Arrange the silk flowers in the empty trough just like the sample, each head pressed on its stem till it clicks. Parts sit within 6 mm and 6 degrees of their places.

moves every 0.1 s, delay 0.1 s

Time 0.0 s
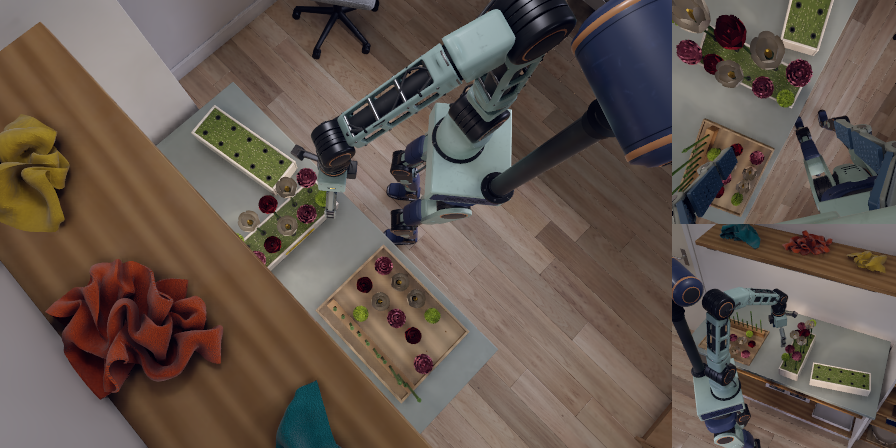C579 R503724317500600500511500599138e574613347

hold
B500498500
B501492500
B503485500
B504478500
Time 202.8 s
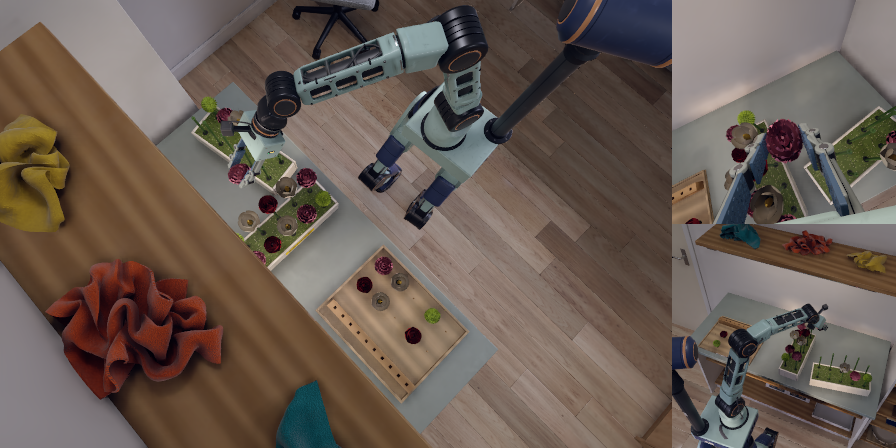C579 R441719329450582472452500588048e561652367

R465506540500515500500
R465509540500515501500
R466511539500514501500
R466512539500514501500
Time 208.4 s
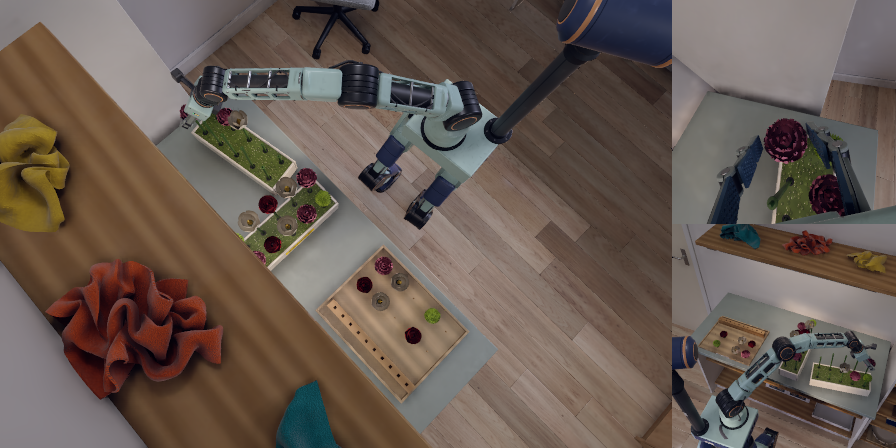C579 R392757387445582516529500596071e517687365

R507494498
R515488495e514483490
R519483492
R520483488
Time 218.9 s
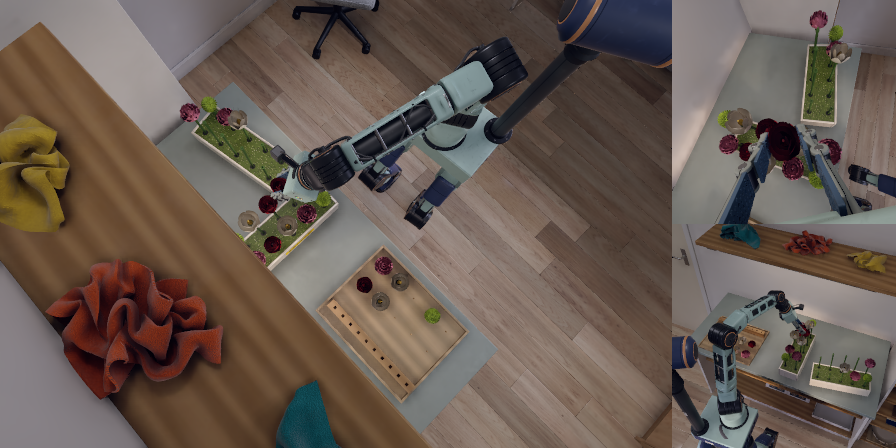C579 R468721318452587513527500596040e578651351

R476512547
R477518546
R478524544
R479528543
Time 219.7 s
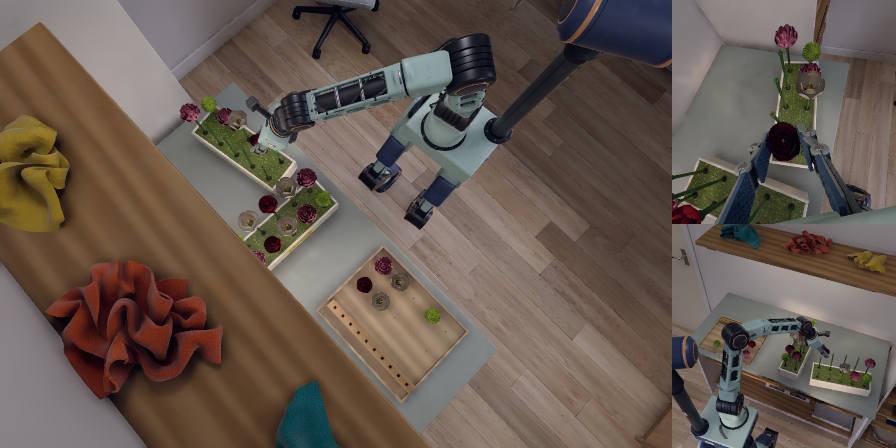C579 R449742358452587514529500596040e566652355

R487541526
R490539520
R494531513
R497522507
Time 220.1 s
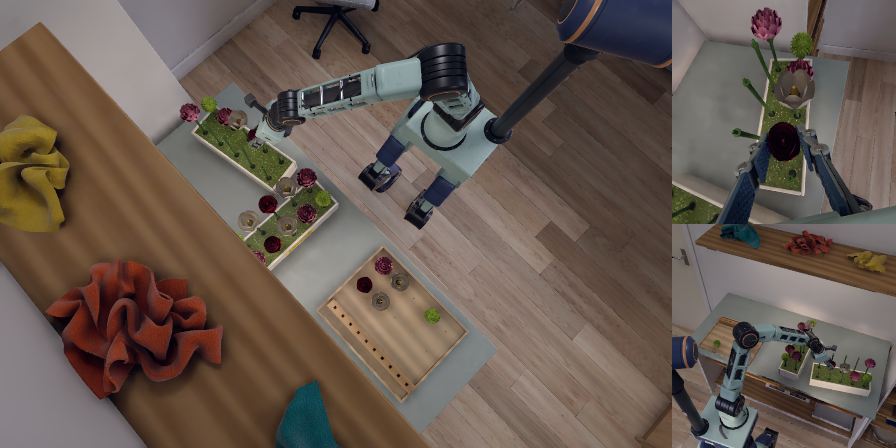C579 R444760369452587514529500596040e555657354

R499510502
R500504500
hold
hold
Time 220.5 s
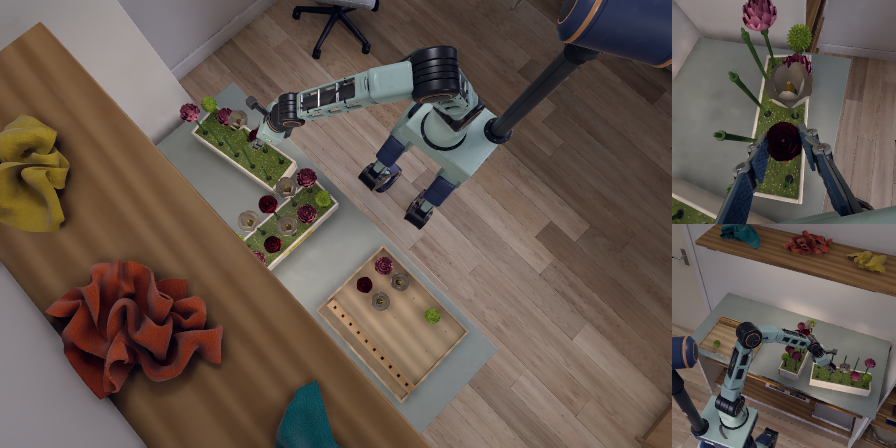C579 R443764370452586514529500596044e552658354

R502504501
R503508502
R502508501
R500507500
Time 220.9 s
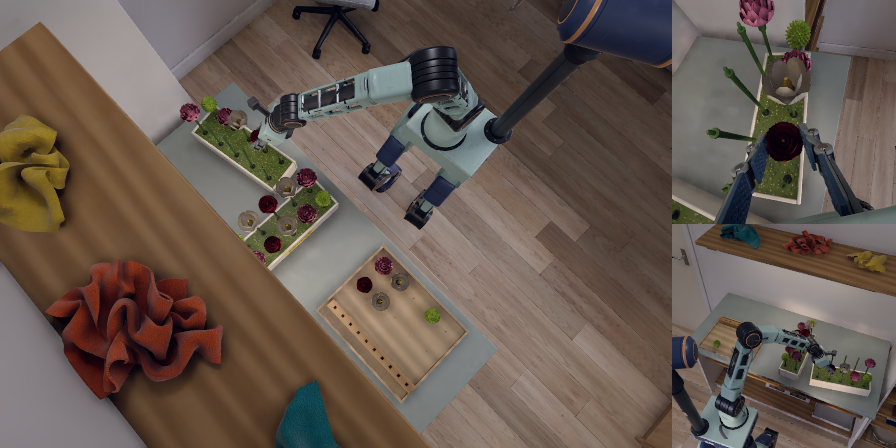C579 R444766371452586514529500596046e552659354

R500508500
R500508501
R500505501
R500502500
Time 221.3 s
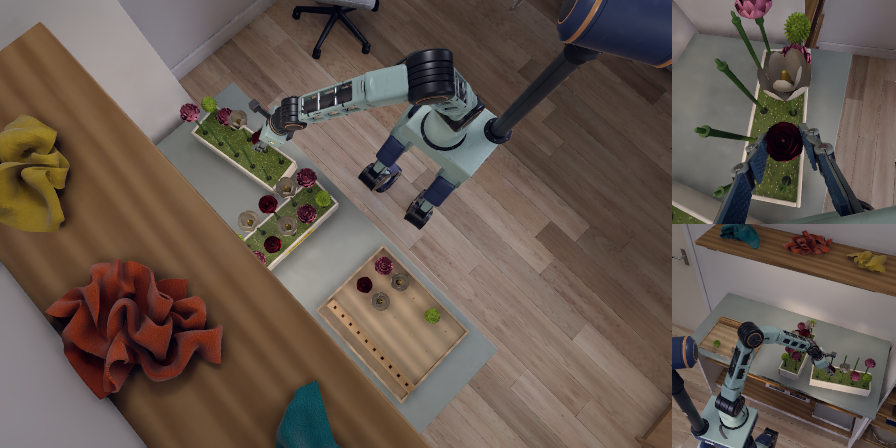C579 R444769371452586514529500596047e550660353

hold
hold
hold
R500505500
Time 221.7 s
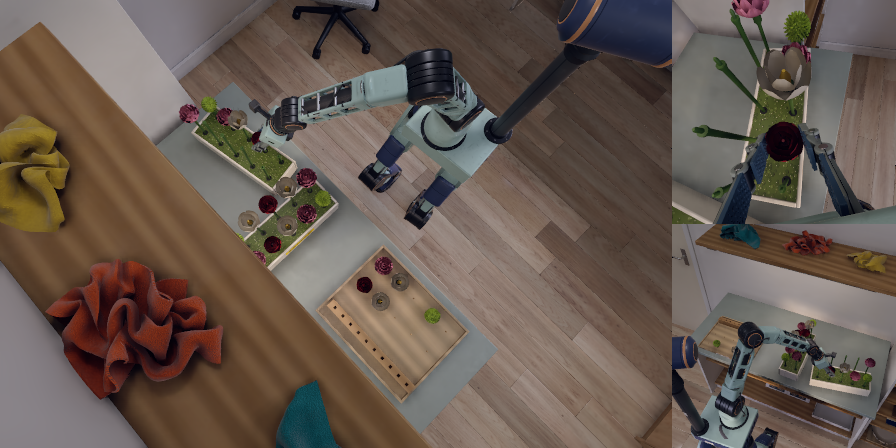C579 R444769371452586514529500596047e550660353

R500510500
R500510500
R501510499
hold
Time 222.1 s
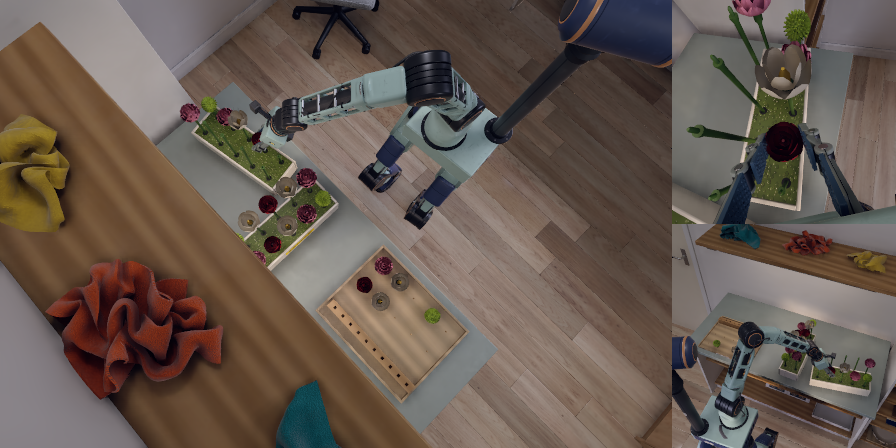C579 R443771371451586514529500596047e549660353

hold
R502506499
R502501499
R501496499
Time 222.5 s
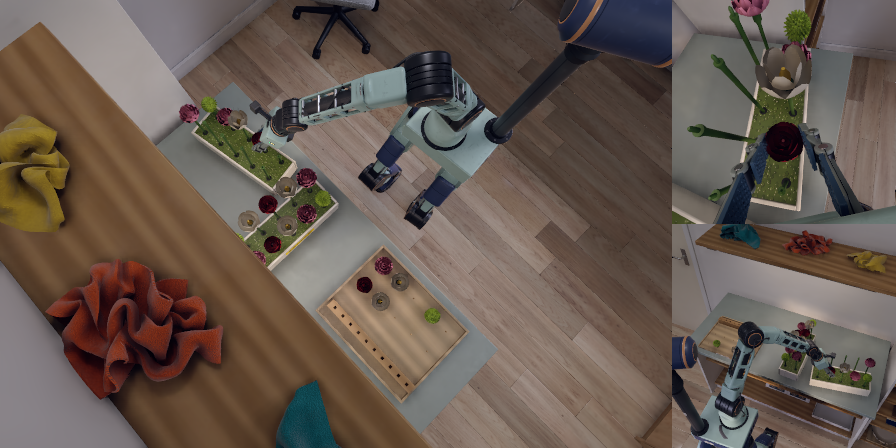C579 R444771371451586515529500596047e549660352

R500491500
R500491501
R500496500
hold
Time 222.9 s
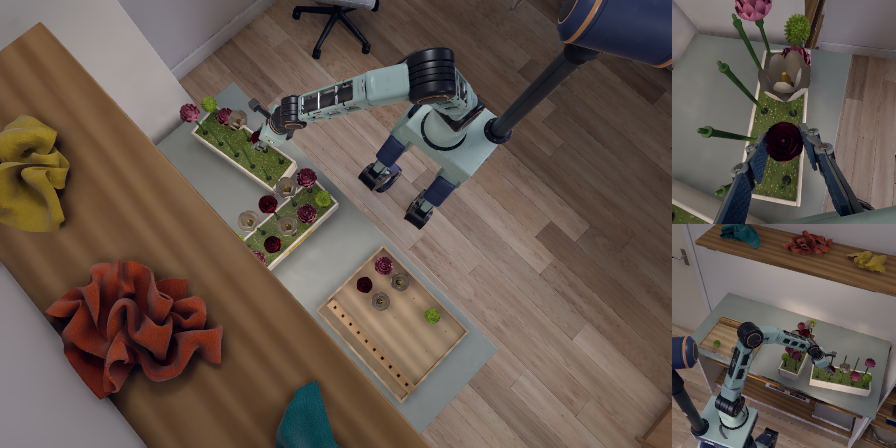C579 R444768371452586514529500596047e551659353

hold
hold
R500505500
R499510501500500500515
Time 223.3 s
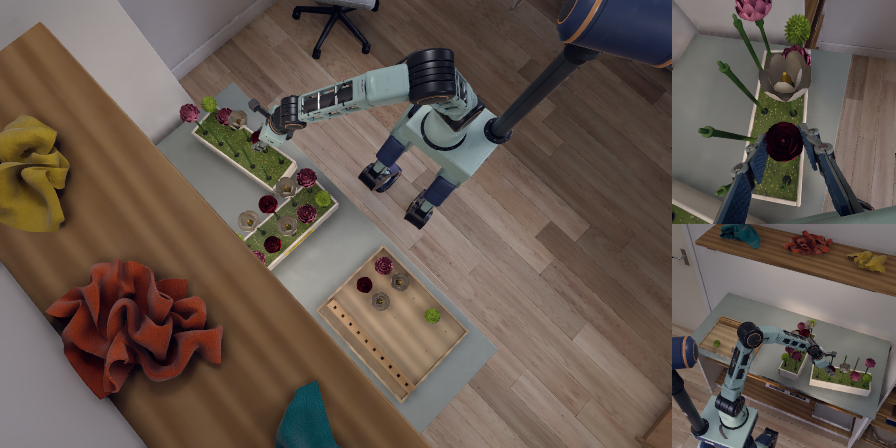C579 R444768371452586514529500596047e551659353

R499509501
R500503500
hold
hold
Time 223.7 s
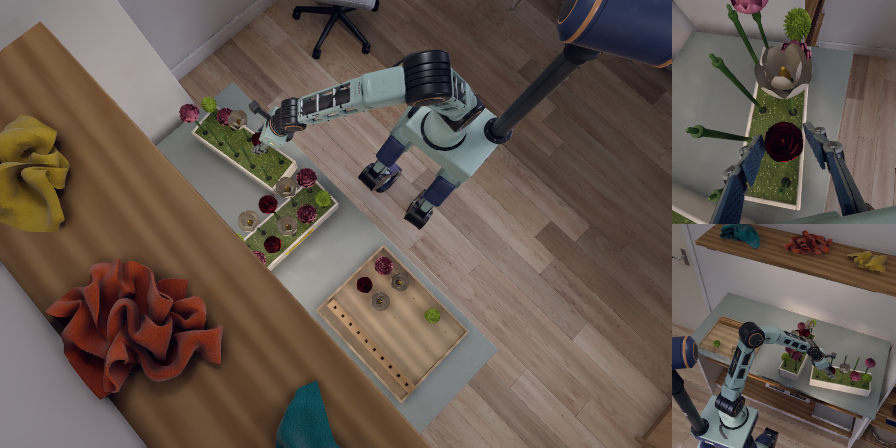C579 R444771371452586514529500596062e549660353

hold
hold
hold
R507494498
R514487496
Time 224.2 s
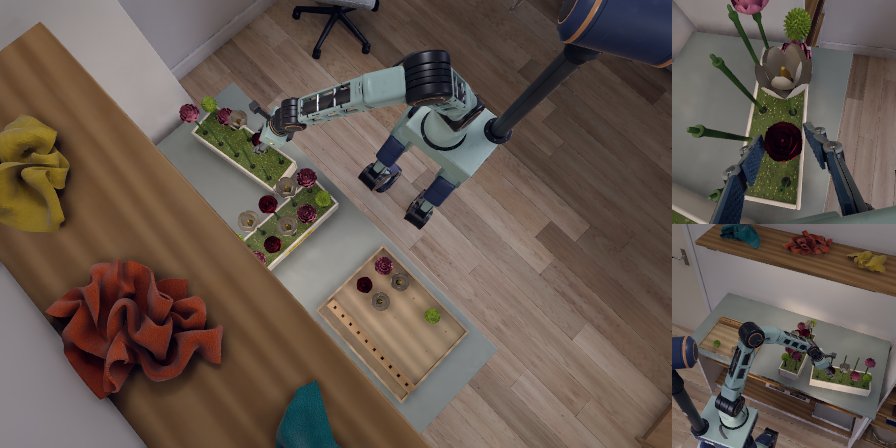C579 R444771371452586514529500596062e549660353

R521479493
R523473491
R522464484
R517458478
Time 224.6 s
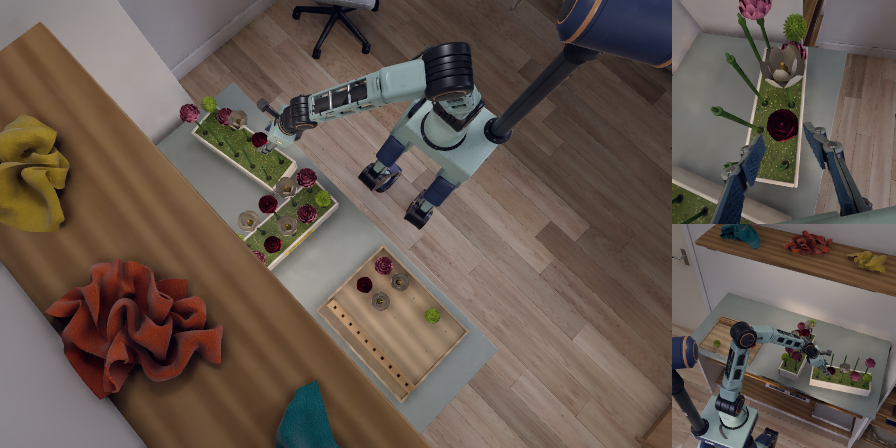C579 R452762368451586514528501596062e560655354

R512455472e528492502
R508456468
R506459463
R506462461
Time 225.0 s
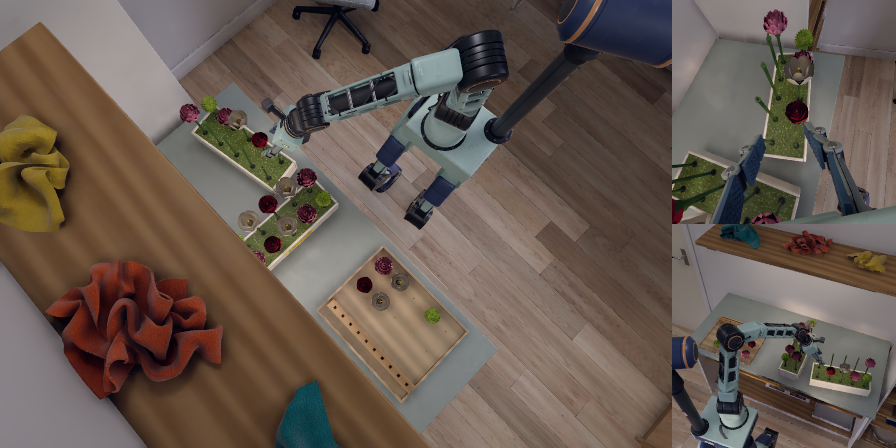C579 R458744356452586514528501596062e572651356

R509467457
R512472454
R516480452
R520487453
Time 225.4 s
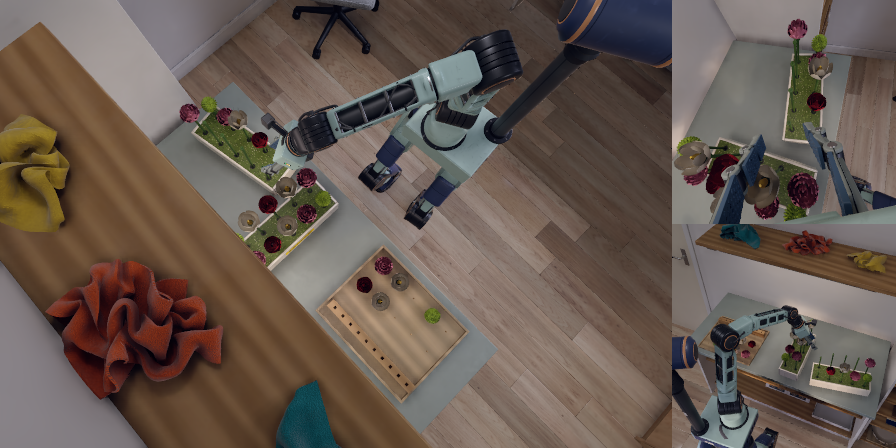C579 R461729338452586514529500596062e577650354

R524494453
R528501453500500500503
R530508456
R532512459
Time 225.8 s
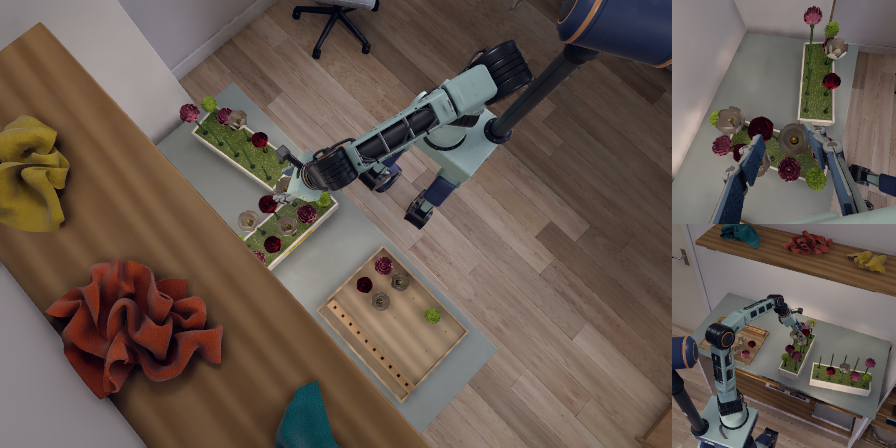C579 R470726320452586514529500596062e581651349

R534517461500499500500
R535520463500498500500
R536523465500497500500
R535525467500497500503
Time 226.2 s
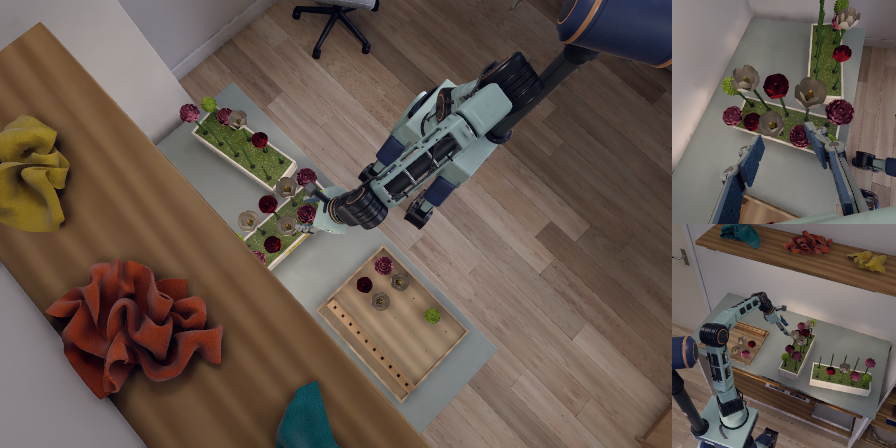C579 R486733300451586514528500596065e586653344

R534527469500496500500e516506486
R535528469500495501500
R536529470500495501500
R534529471500495501500
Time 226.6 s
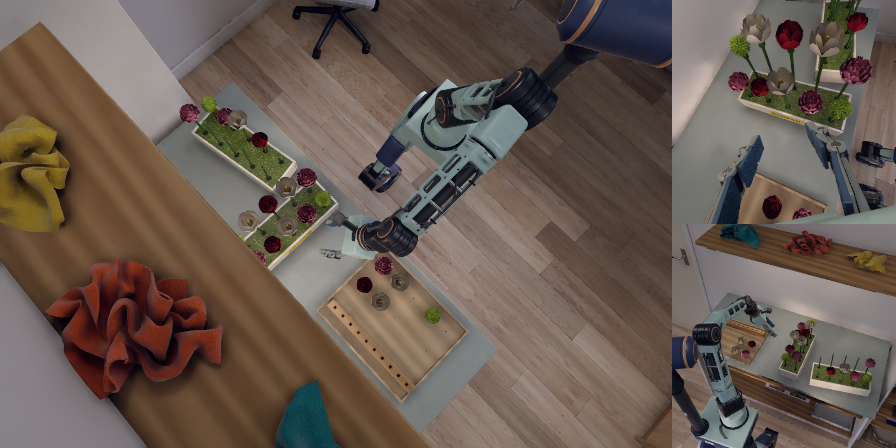C579 R501744286449585512522500598068e593655338

R534531471500495500500
R534530471500494501500
R535530470500494501500
R535529470499494501500
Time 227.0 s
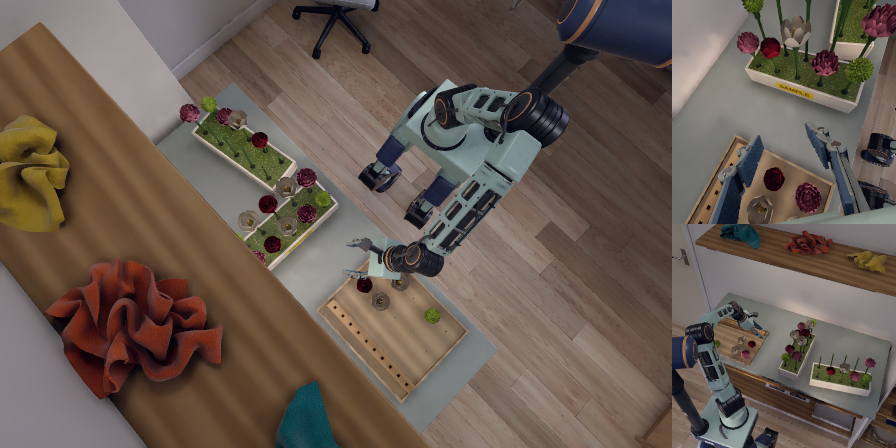C579 R516758273447584508514499599068e600660331

R534529470499494501500
R535529469500494501500
R536528469500494501500
R535527470500494501500
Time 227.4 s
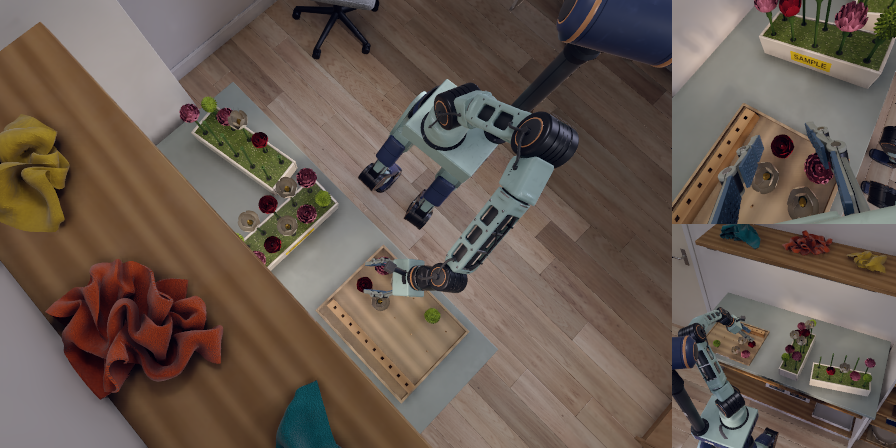C579 R529769261445583504507500600068e608668322

R534525471499494501500
R529522475499495500500
R522518481500496500500
R514513488500497500500
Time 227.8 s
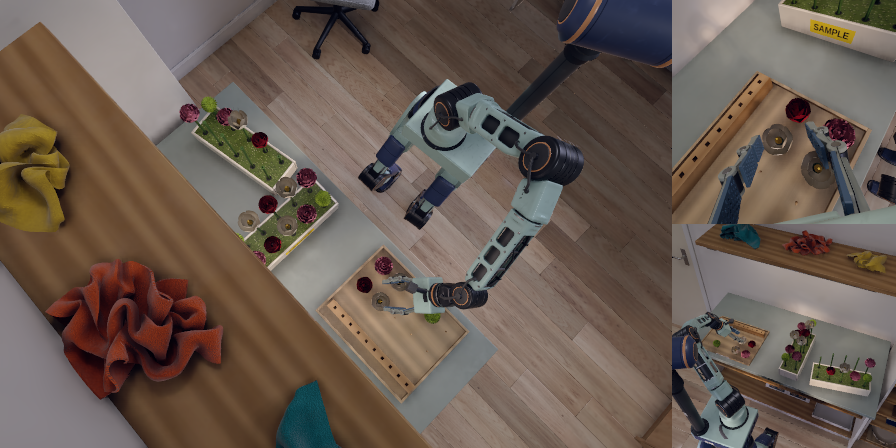C579 R545781246443582499498500600068e615677315

R507507494
R501501498499499500500
hold
hold
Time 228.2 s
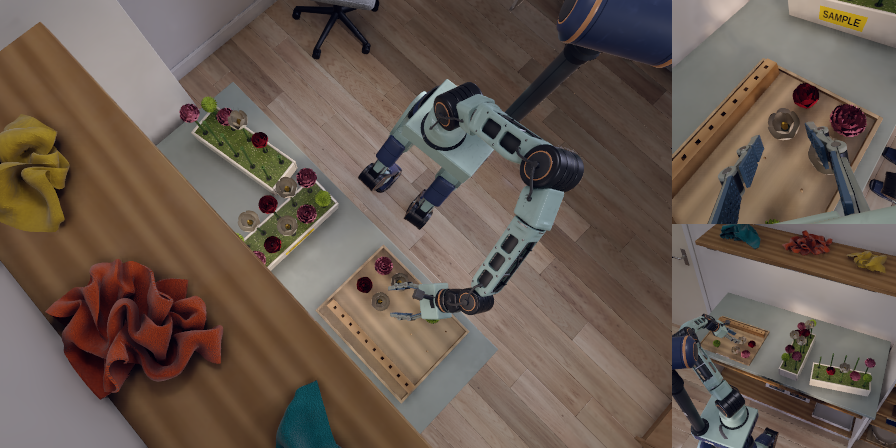C579 R549785243443582497495500600068e617680313

R495505499
R490512499
R486518499
R485521499
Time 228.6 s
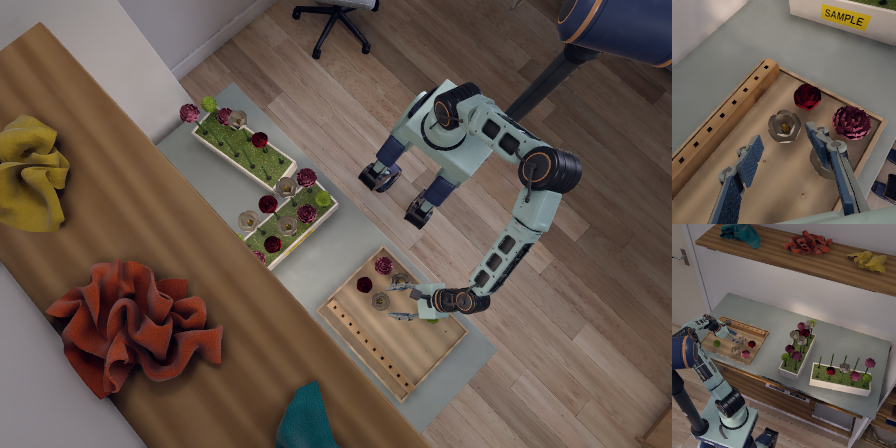C579 R547787243443582497495500600068e616681312

R486521499
R488519499
R490514500
R493510500
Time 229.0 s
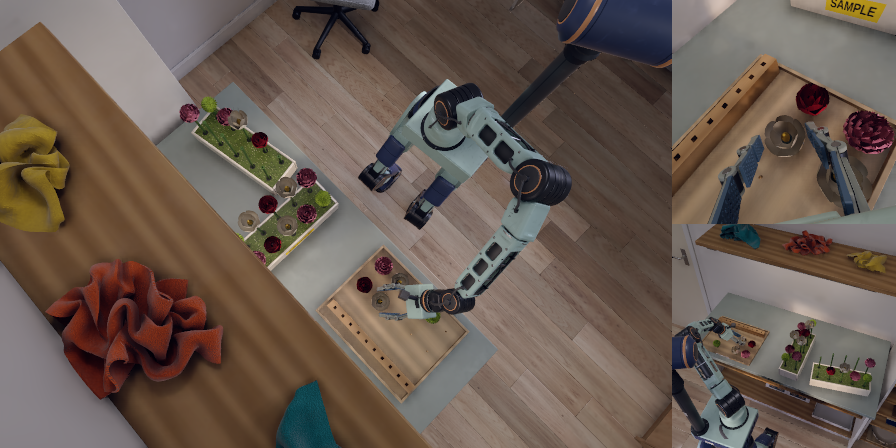C579 R541796242443582497495500600068e614686307

R497504500
R499501500
hold
R500500500500500500478
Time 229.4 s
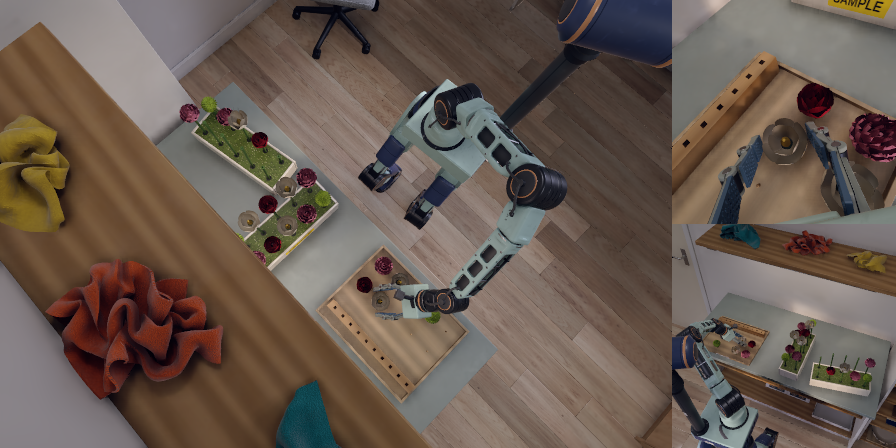C579 R539798242443582497495500600068e613688306

R500500500
hold
hold
hold
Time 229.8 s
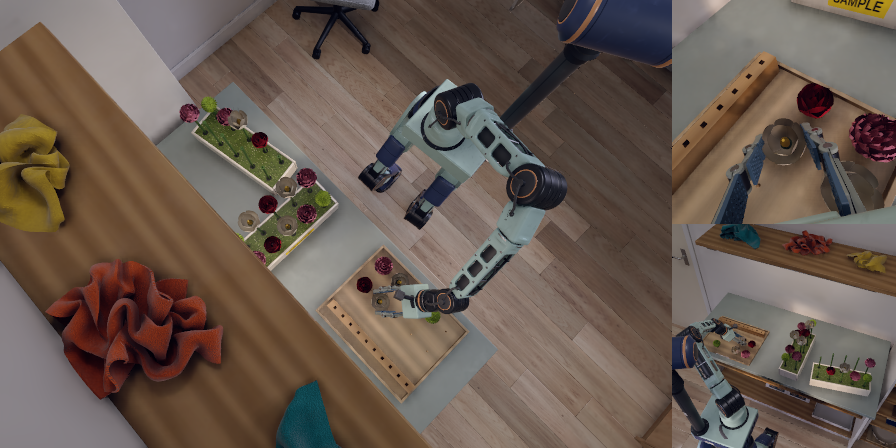C579 R539798242443582497495500600055e613688306

hold
hold
hold
hold
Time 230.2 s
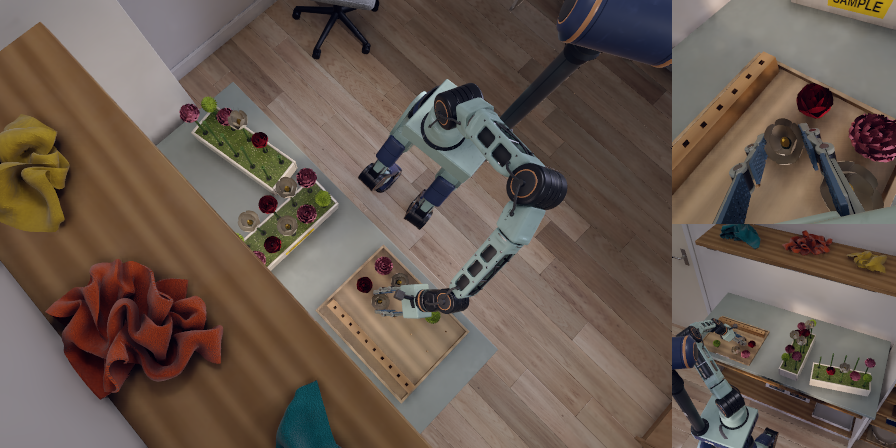C579 R539798242443582497495500600049e613688306

R500490500500500500497
R499479501
R495465505500502500500
R490457509500503500500
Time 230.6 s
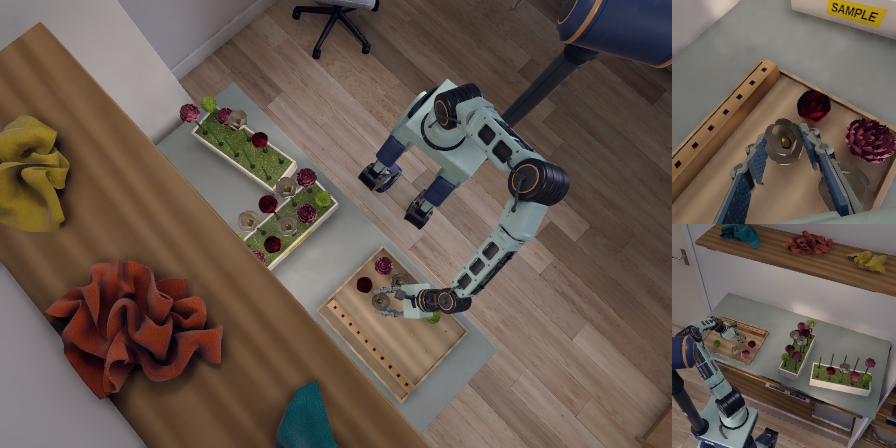C579 R538792243443582497495500600048e613685307

R482455516500504500500
R475458523500504500500
R470462527501504500500
R468464528501504500500
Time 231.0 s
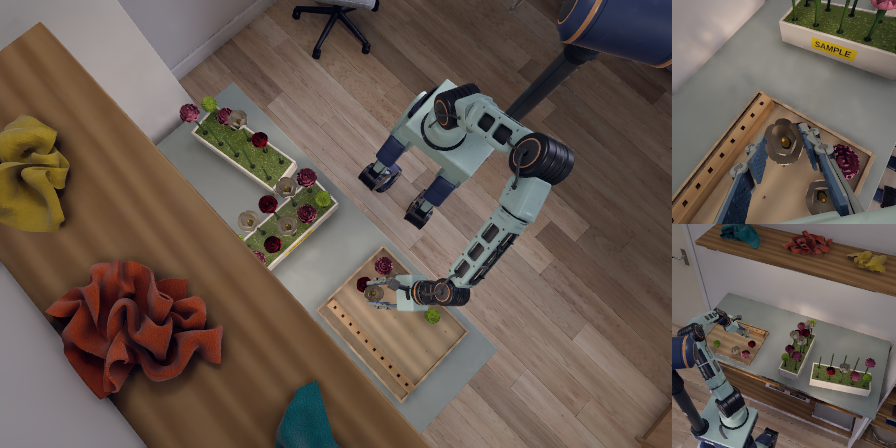C579 R532775249443582499500500600047e608674316

R468466528500504500500
R468468529500505501500
R466468530500505501500
R466468531501504500500
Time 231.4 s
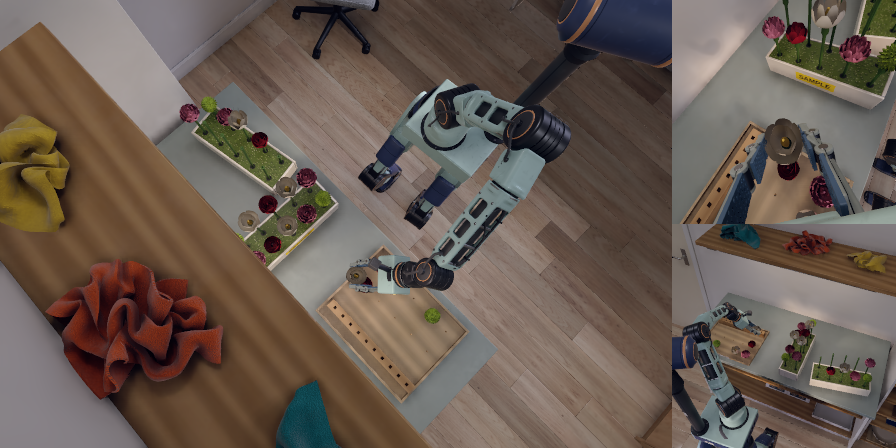C579 R518760262443582503506500600047e602664325

R466469532501505500500
R467470530500505501500
R467470530500505501500
R466470532500505500500
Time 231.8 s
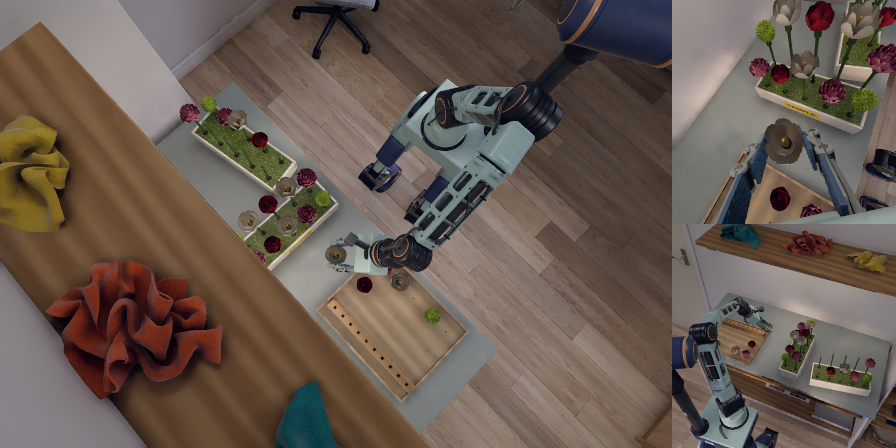C579 R503747276443582507513500599047e595658334

R465471532500505500500
R465472532501505501500
R465473533501506501500
R464475534500506500500
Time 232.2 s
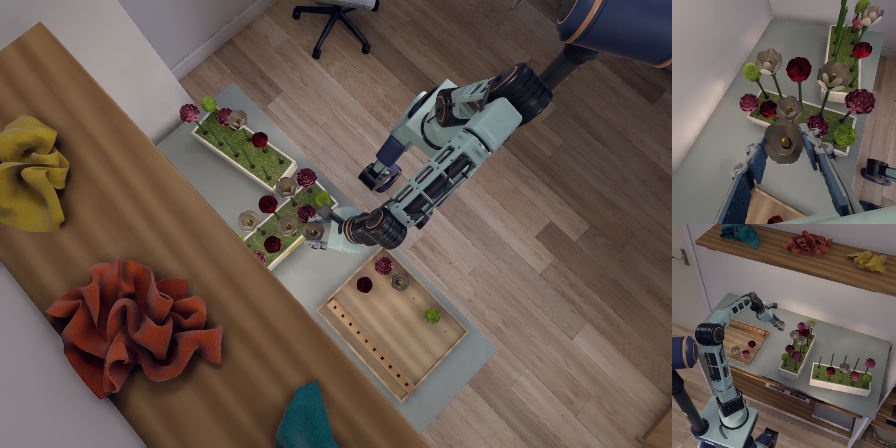C579 R487733292444582512521500598047e589654341

R464479535500506500500
R464481536500506501500
R463485537500506501500
R463489537500506500500
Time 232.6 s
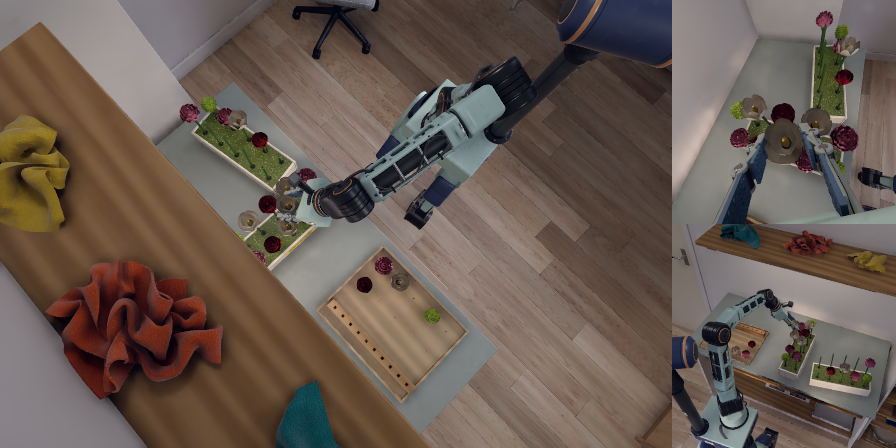C579 R471723308445582517530500595047e583653343

R462494538500507500500
R461497539501507501500
R462501539501506501500
R462505539500505501500
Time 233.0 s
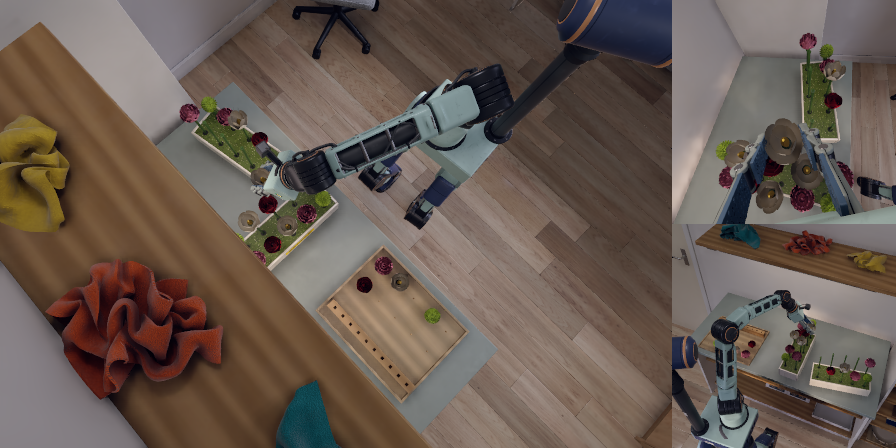C579 R456721323447582522538500592047e574656342

R462508539500505501500
R463509539500505500500
R463511538500505500500
R462512539500505501500
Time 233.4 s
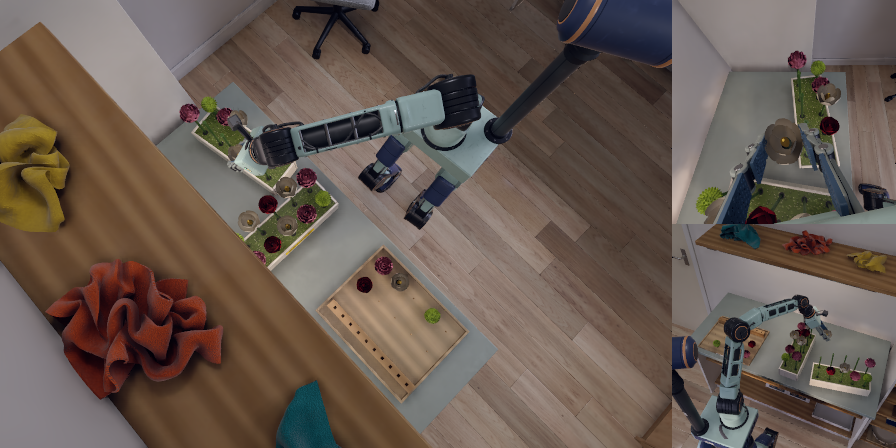C579 R438725342450582527546499589047e561660340

R463512537500505501500
R464512537500504501500
R462514539500504501500
R463513538500504501500
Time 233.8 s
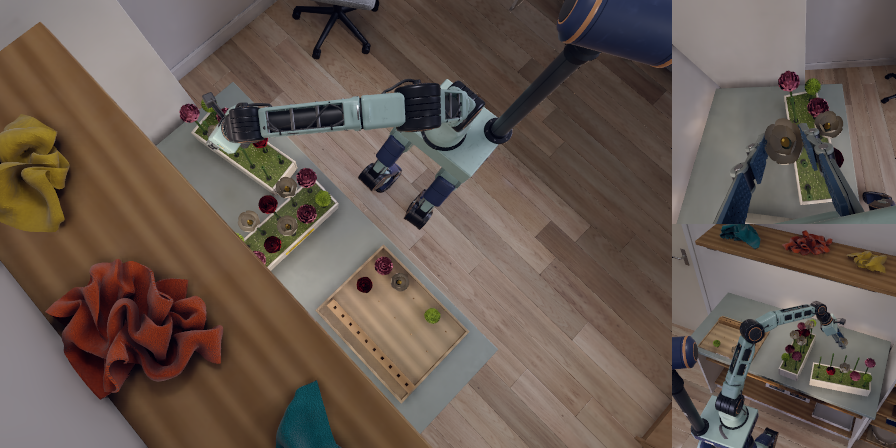C579 R422730359452582530553499585047e545668342

R465512535500504501500
R469511530500504501500
R477509523500504501500
R485507515
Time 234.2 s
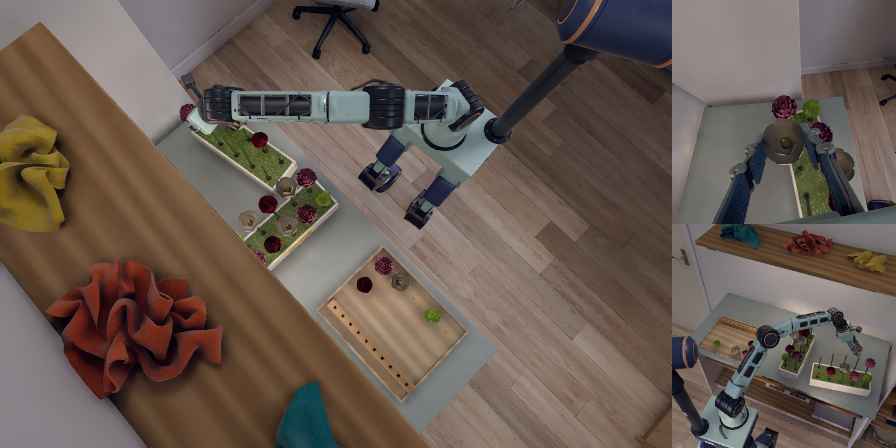C579 R407736374454582534558499581050e529678348

R493502507500501501500
R498500502
R500499499500500500492
R500500500
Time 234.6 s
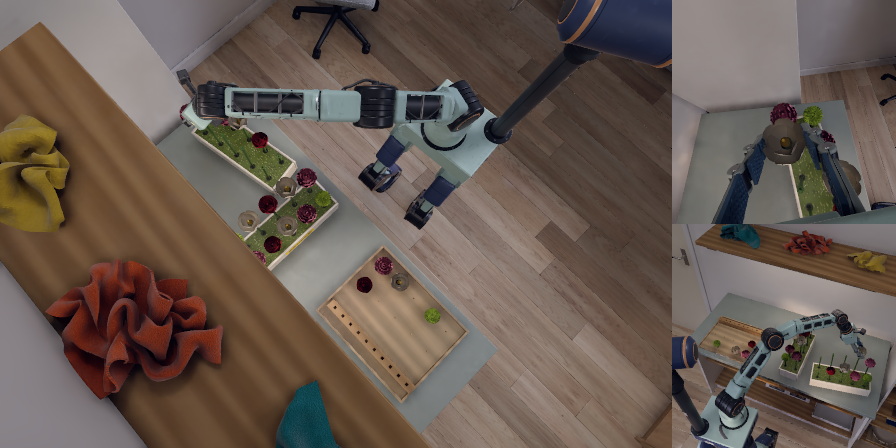C579 R405737377454582534560500580053e525682350

hold
hold
hold
R500503500
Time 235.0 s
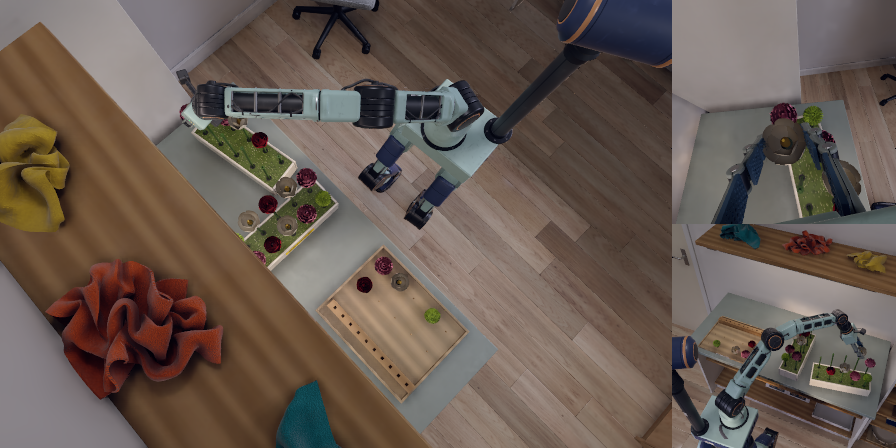C579 R405737377454582534560500580054e525682350

R499507500
R499508500
R500507500
R500507500
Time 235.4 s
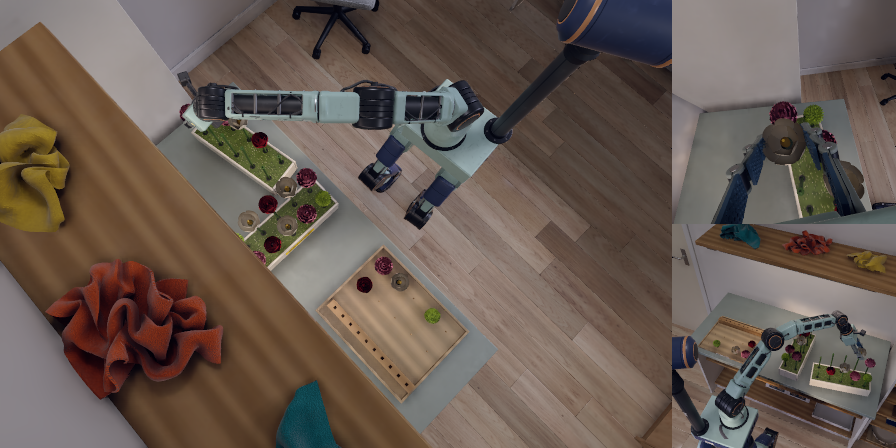C579 R404739377454582534560500580054e524682350

R500508500
R500506500
hold
hold
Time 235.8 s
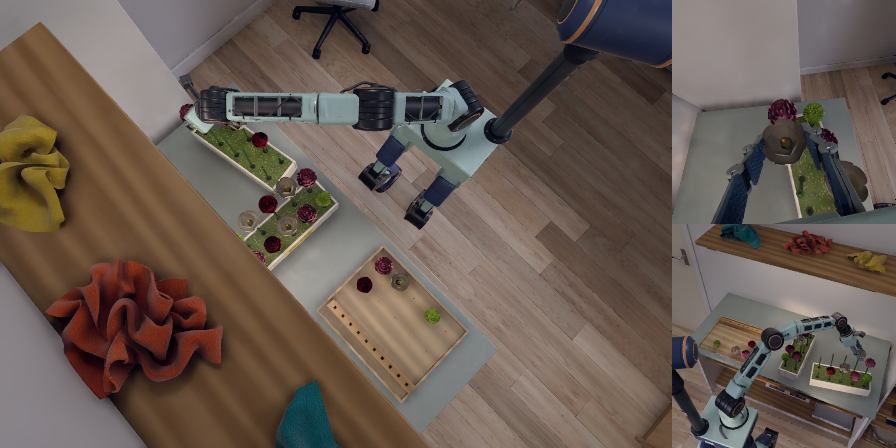C579 R404742377454582534560500580054e524683349

R500505500
R500510500
R500510499
R501510500
R500510501
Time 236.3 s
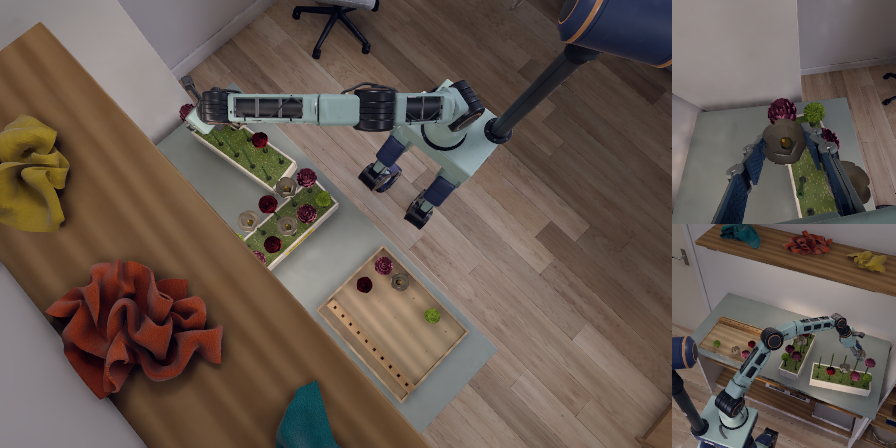C579 R404743377453581534560500580054e525683348

R500509501
R500506501
R500501501
R500495501
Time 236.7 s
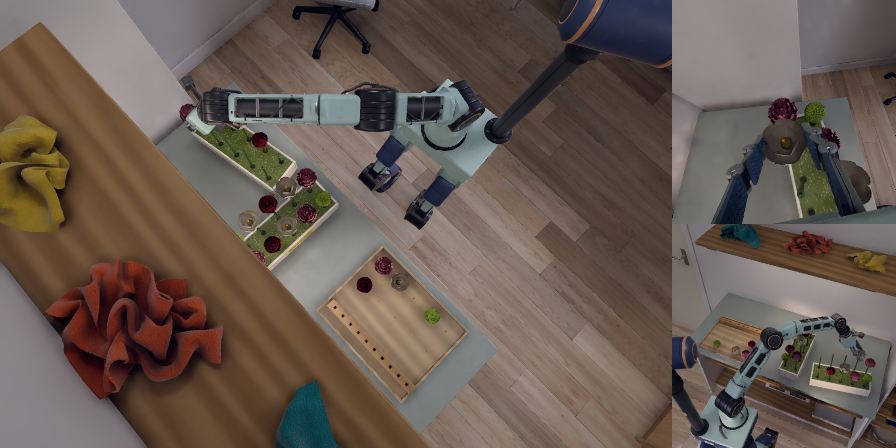C579 R404743377453581534560501580054e525683349

R500491501
R501491501
hold
hold
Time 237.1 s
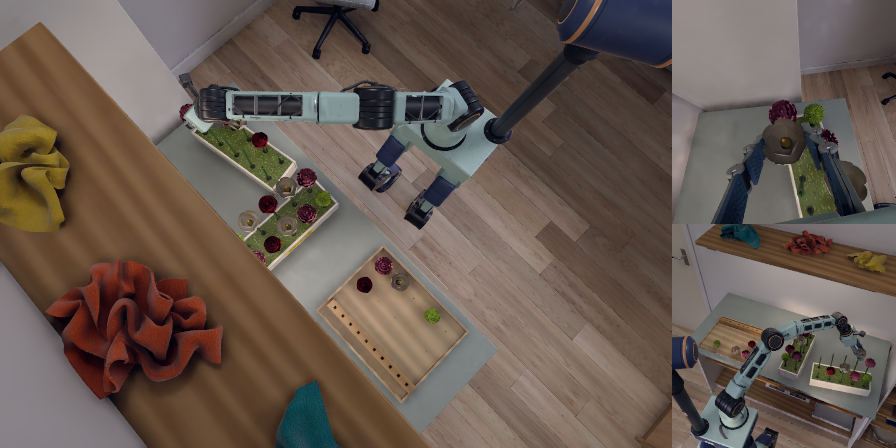C579 R404740377454582534560500580054e524682350

hold
R500506500
R500511500500500500516
R500508500
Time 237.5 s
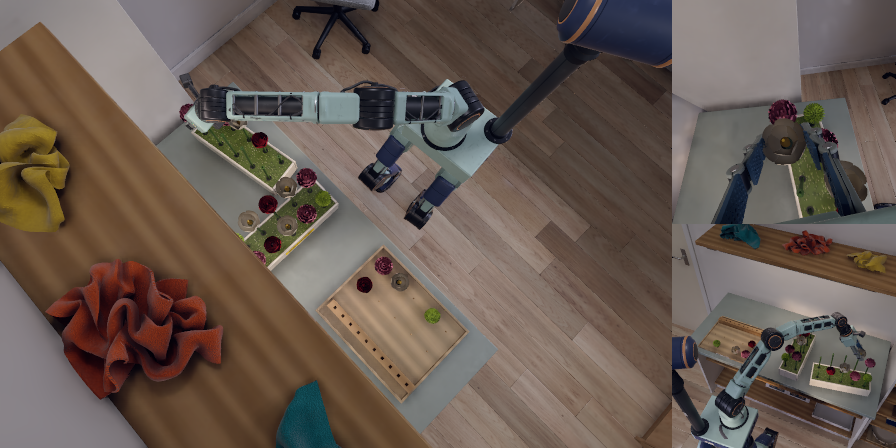C579 R404742377454582534560500580054e524682349

hold
R500500500
hold
hold
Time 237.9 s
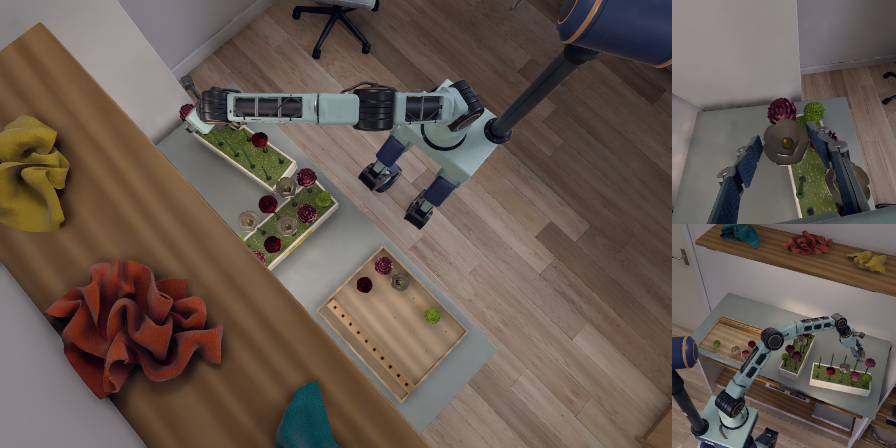C579 R404743377454582534560500580070e524683349

hold
R506494495
R512488491
R518482486e518486489
R523480483500499499500e522483488
